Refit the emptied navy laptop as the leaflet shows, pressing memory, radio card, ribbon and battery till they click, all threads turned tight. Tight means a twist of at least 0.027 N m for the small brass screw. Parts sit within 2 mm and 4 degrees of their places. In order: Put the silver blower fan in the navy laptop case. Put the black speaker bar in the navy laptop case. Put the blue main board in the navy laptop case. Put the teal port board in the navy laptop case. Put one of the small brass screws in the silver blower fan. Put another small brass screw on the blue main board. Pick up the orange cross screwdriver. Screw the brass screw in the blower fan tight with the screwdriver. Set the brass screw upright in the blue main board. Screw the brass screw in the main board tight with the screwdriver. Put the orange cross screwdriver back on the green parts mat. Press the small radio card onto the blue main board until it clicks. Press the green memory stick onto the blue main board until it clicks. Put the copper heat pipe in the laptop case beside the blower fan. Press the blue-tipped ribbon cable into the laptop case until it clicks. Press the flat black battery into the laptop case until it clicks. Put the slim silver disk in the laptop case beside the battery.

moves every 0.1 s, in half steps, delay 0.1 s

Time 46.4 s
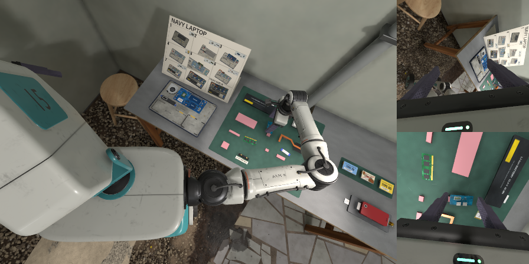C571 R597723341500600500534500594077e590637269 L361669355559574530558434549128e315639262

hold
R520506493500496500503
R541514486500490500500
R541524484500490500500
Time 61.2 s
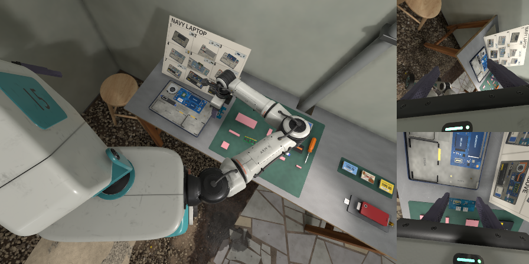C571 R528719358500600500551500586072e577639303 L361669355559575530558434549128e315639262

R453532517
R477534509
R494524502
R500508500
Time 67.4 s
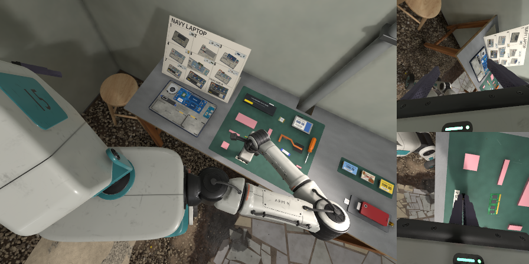C571 R560729302500600500549500587004e588633238 L361669355559574530558434549128e316639262

R487464511
R473454524
R451464543498502500500
R432480562
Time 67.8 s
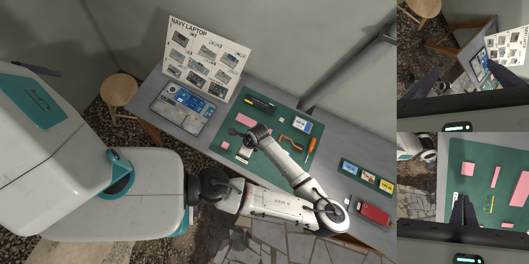C571 R555721306500600501549499587004e589634240 L361669355559574530558434549128e316639262

R424492572
R420498572
R420500572
R422500572e479504623
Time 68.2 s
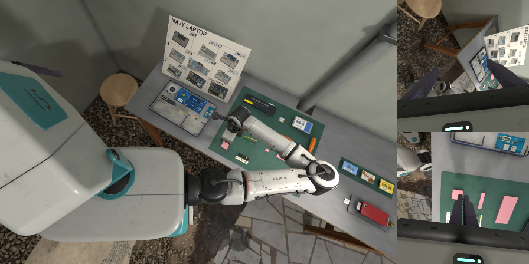C571 R536719323500600499550500587004e590638273 L361669355559575530558434549128e316639262

R422500572e467500616
R422500574e458500612
R422502570502502502500
R422500572
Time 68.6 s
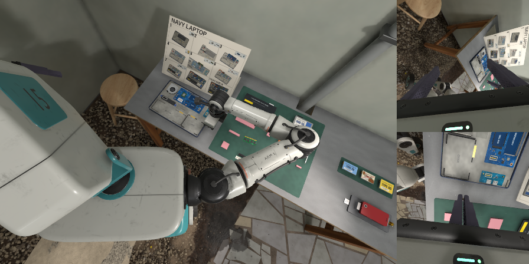C571 R519719339500600499550500587004e580638298 L361669355559575530558434549128e316639262

R422498572
R422500572
R422500572
R422500572
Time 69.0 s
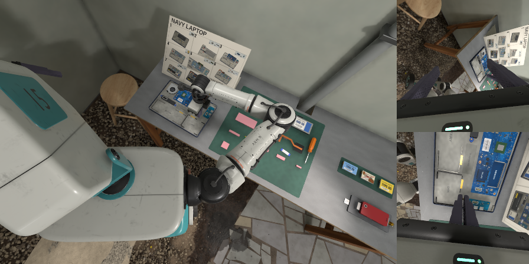C571 R504719353500600499550500586004e569639313 L361669355559575530558434549128e316639262

R422500570502502500500
R422500572
R422500572
R422500572
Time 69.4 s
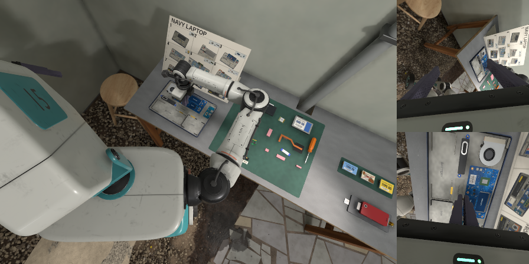C571 R486719368500600499551500586004e551641327 L361669355559575530558434549128e316639262

R424500574
R426504572
R432514564
R443526555502502500500
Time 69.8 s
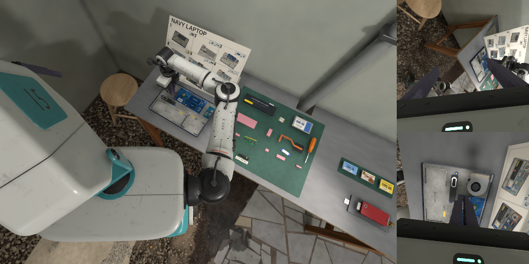C571 R469720384500600499551501586004e528642335 L361669355559575530558434549128e316639262

R466536536
R487538517
R500526506
hold
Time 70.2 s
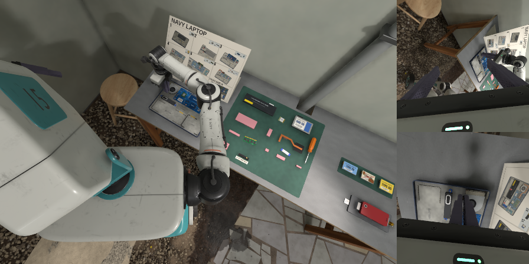C571 R463727390500600499552500585004e513647336 L361669355559575530558434549128e316639262

hold
hold
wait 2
R502502502
R502504504500498500500
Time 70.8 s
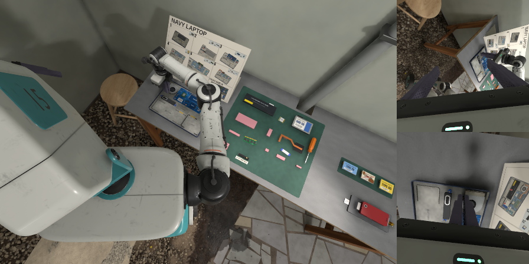C571 R463727390500600500552500585004e513647336 L361669355560574530558434549128e316639262

R500506502
R498506500
R500506500
R500506500
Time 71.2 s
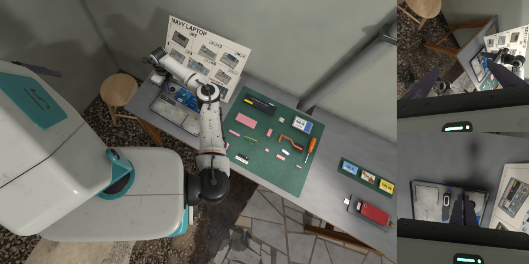C571 R463729390500600500551500586004e512648336 L361669355559574530558434549128e316639262

hold
hold
R502502500500500500510
hold
hold
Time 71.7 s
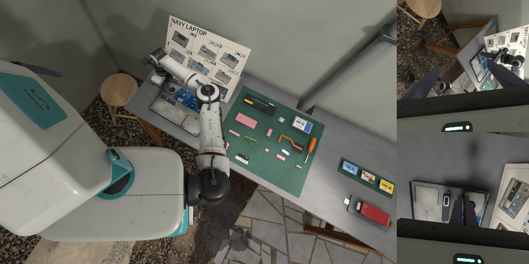C571 R463729390500600500551500586004e513648336 L361669355560574530558434549128e316639262

hold
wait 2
R500500500
R500490500
R502478498
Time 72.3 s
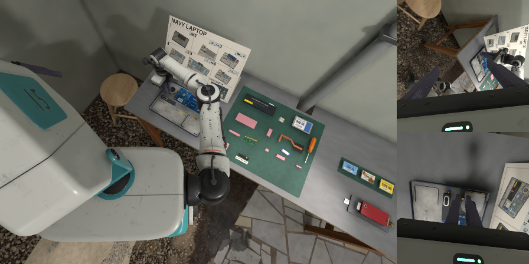C571 R463728390500600500551500586014e513648336 L361669355560574530558434549128e316639262

R515464487
R532458472500500500503
R555468453
R572486436e611480480
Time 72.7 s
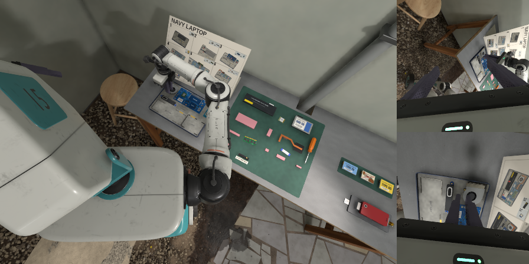C571 R470721384500600501551499586018e526643335 L361669355560574530557434549128e316639262

R580496428
R580500426
R580500428498498500500
R580502428
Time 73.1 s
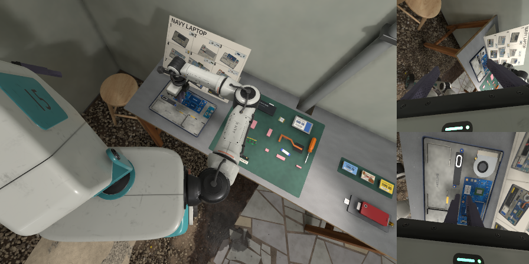C571 R485720371500600501551499586017e544641330 L361669355560574530557434549128e316639262

R580502428
R580502428
R580502426
R580502426
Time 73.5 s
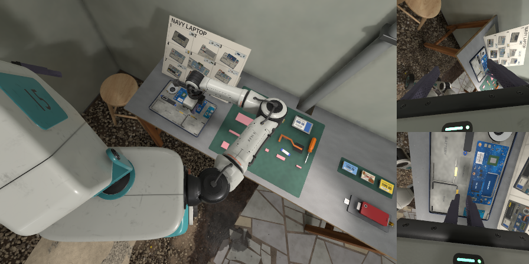C571 R503720355500600501551499586017e564640318 L361669355560574530557434549128e316639262

R580500428498498500500
R578500430
R578502430
R580502428
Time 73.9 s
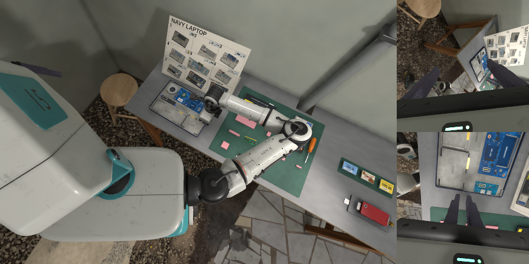C571 R520720339499600501550500587017e580639299 L361669355560574530557434549128e316639262

R580500428
R580500428
R580500428498498498500
R580500428
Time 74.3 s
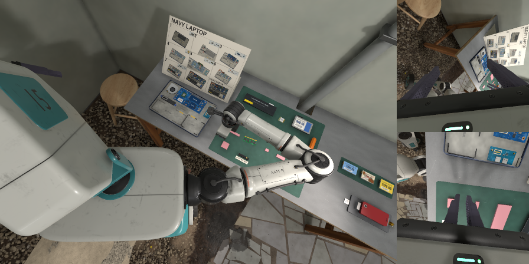C571 R538720324499600501550500587017e590638274 L361669355560574530557434549128e316639262

R578500430
R578502430e491490379
R576502432e481492385 Le500494498
R570504438e476492398
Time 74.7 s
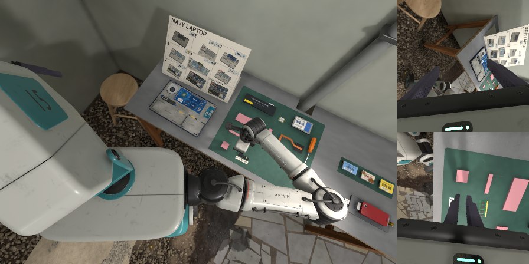C571 R555721308500600500549500587017e590635247 L361669355560574530557434549128e316640262

R555512451
R540520466
R521514483
R506504494
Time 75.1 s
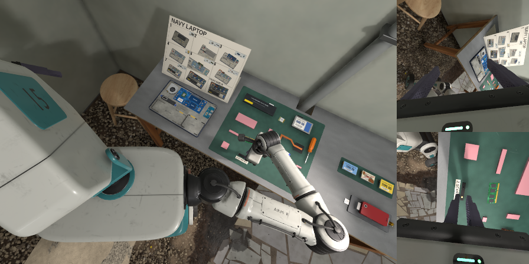C571 R566723299500600500549500587017e585633230 L361669355560574530557434549128e315638262

hold
hold
R500508500500498500500
R500518500
R500522500
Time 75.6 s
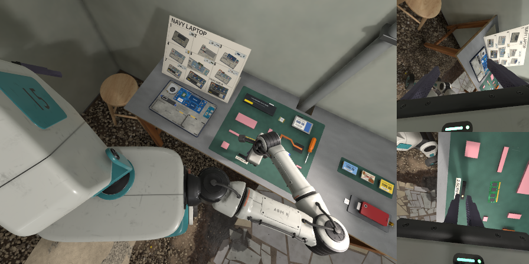C571 R566725298500600500548500588017e585633230 L361669355559574530558434549128e315638262

R500522500
R500516500
R500510500
hold
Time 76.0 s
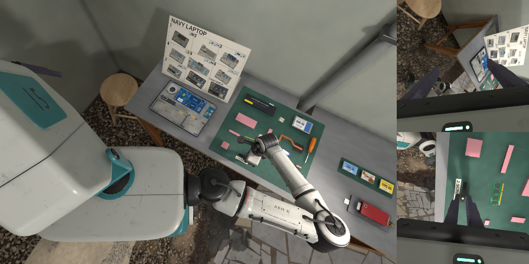C571 R566729298500600500548500588017e586633232 L361669355559574530558434549128e315638262

hold
hold
R500500500500500500483
hold
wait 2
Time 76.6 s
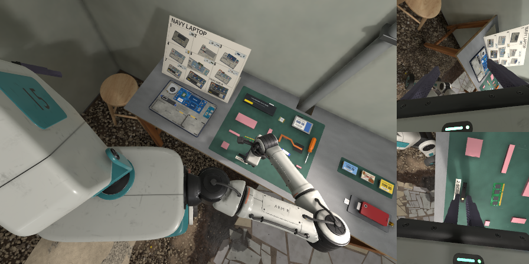C571 R566729298500600500548500588009e586633232 L361669355560574530558434549128e315638262

hold
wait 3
R500490500
R498480502
R487464511
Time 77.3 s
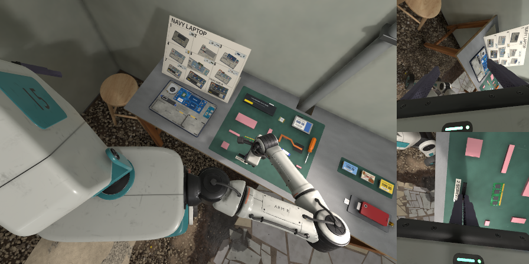C571 R566728298500600500548500588004e586633231 L361669355559574530558434549128e315638262

R475452525e505512518
R453462545
R434480562
R424494572
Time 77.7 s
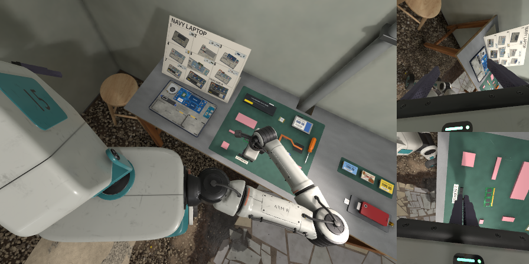C571 R561720304500600500548500588004e588634236 L361669355560574530558434549128e316639262

R422500572500502502500
R424500572
R424500572
R424500572
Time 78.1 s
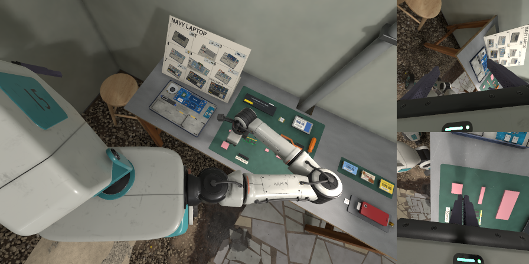C571 R544719320500600499549501587004e591637263 L361669355559575530558434549128e316639262

R424500572502502500500e471500619
R422500572e462500612
R424500574e454500606
R424500572e446504597
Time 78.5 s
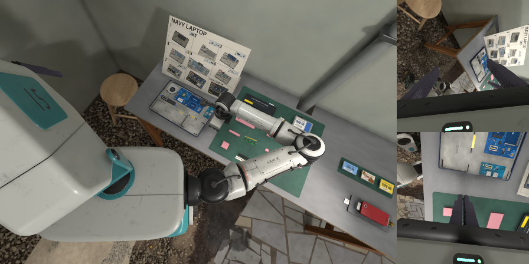C571 R525719337500600500550500587004e582638296 L361669355559575530558434549128e316639262

R424498572
R424500572500502500500
R424500572
R424502572
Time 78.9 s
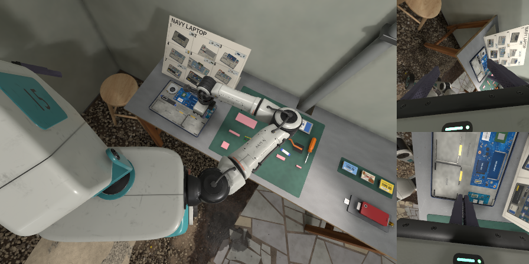C571 R510719351500600499551501586004e571639311 L361669355559575530558434549128e316639262

R426504572
R434516562502502502500
R445528551
R466538532
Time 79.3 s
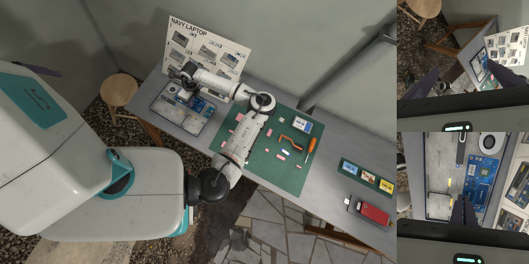C571 R494721366500600499552501586004e554641325 L360669355559575530558434549128e316639262

R487538515
R498524504
hold
hold
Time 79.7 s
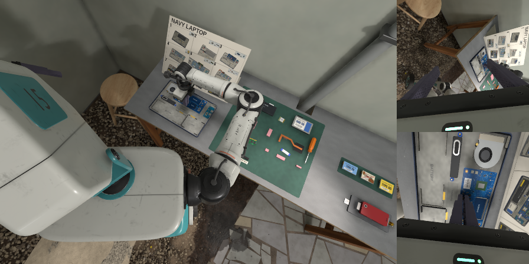C571 R489728371500600499552501586004e548645328 L361669355559575530558434549128e316639262

hold
R502504500
R502506498
R502506498
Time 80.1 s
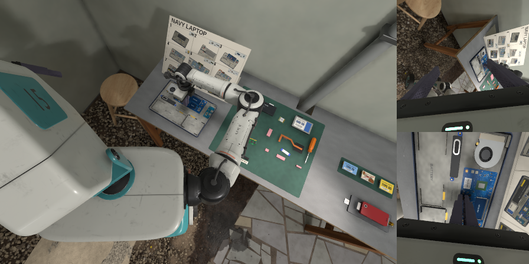C571 R489728371500600500552501586004e549645328 L361669355559574530558434549128e316639262

R500506500502500500500
R500508500
R500506500
hold
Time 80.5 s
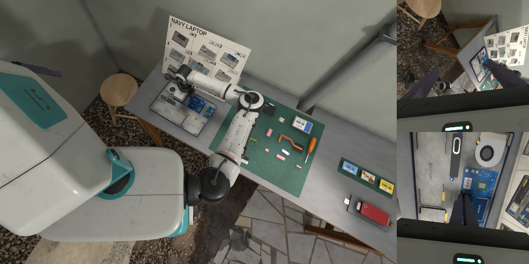C571 R489730371500600500552500586004e549646327 L361669355559574530558434549128e316639262

hold
R500502500500500500511
hold
hold
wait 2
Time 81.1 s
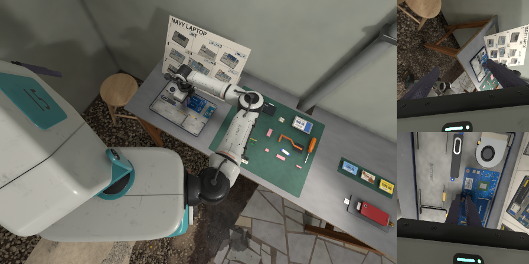C571 R489730371499600500552500586015e549646327 L361669355560574530558434549128e316639262

hold
R500500502
R500490502
R502476500500502500500
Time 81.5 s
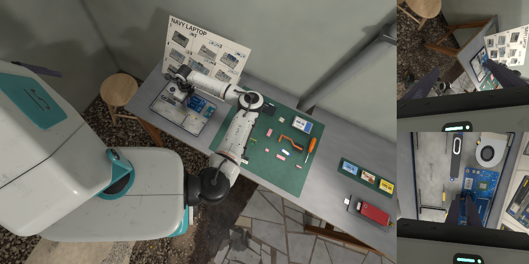C571 R489730371500600500552500586015e549646327 L361669355559574530558434549128e316639262

R508452496500508500500
R521436491500516500520
R551442479500522500500e548464475
R582460467498524500500
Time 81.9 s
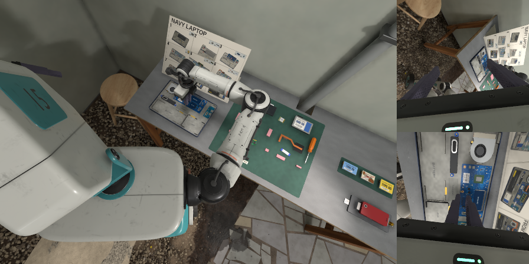C571 R493719369500600501559500581015e552641326 L360669355560574530557434549128e316639262

R598480460498526500500
R602494460500526500500
R602500460500524500500
R603502458498524500500
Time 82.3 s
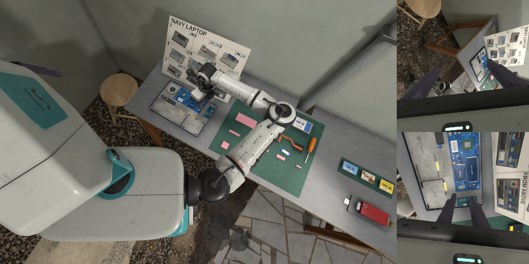C571 R514715361499600501573500568035e569637313 L361669355560574530557434549128e316639262

R603502458498526498500
R602500460498526498500
R602500460498524500500
R603500458498524500500
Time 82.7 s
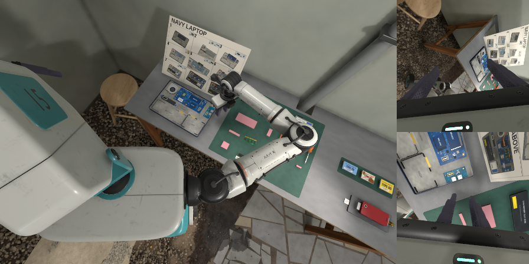C571 R537715352500600501585500553035e582637295 L361669355560574530557434549128e315639262

R603500458500524498500
R602500460500524498500
R602500460498524500500
R603500458498526500500
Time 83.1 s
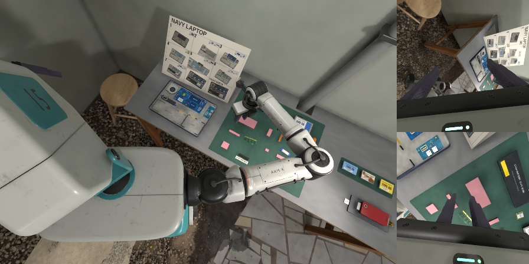C571 R560715343500600501593500536035e589637276 L361669355560574530557434549128e315639262

R604500460500526498500
R604500460500524498500
R602502460500524500500
R603502458500524500500
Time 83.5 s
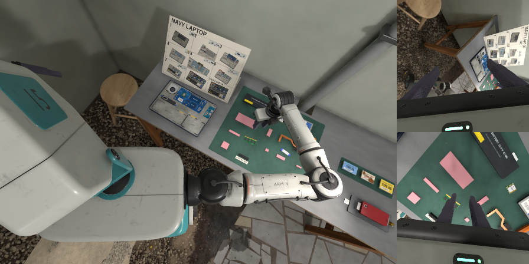C571 R583715334500600500598500517035e591636261 L361669355560574530557434549128e315639262

R603500458500526498500e498504460 Le502500500
R602498460500526498500e498506470
R602500460500524500500e495502480
R603500458498524500500e499500488
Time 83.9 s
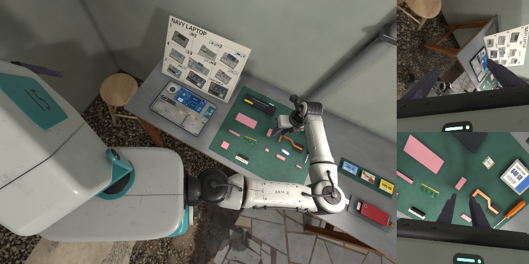C571 R605715325500600501600500498035e591636252 L361669355560574530557434549128e315639262

R602500460498524498500e498500496
R602500460500526498500e500502504
R598502462500526498500
R592502463500524498500
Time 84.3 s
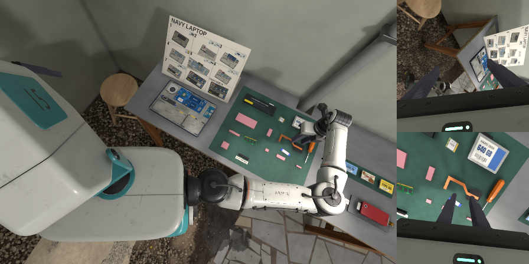C571 R628715315499600500598501479035e591636251 L361669355560574530557434549128e315639262

R576504472500522498500
R557506479500518498500
R531504488498510498500
R510502497
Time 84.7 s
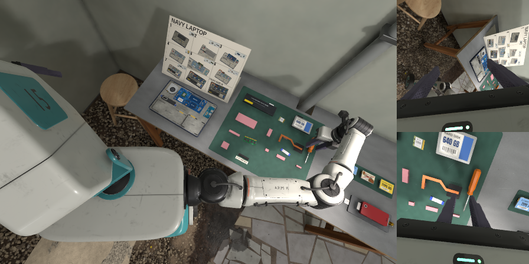C571 R643716309499600500593501464035e591636256 L361669355559574530558434549128e315639262

R502500500500500498500
R500500500
hold
B501500499
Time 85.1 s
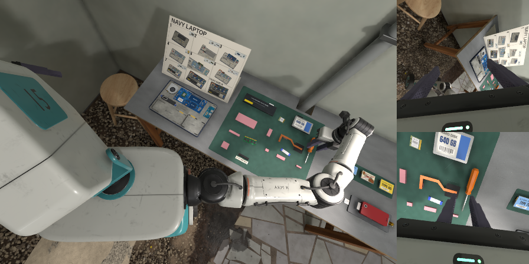C571 R643716309500600500593500464035e591636257 L361669355559574530558434549128e315639262

B509500494
B524500485
B539499475
R500502504 L502504508 B549498469
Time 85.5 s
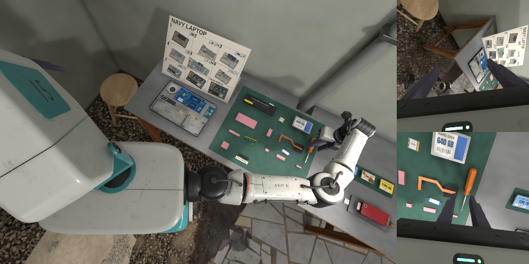C571 R645716310500600501592500461035e591636258 L364669364560574529559434547128e316638269

B551498468
B546499471
B534500478
R500500498 B517500488
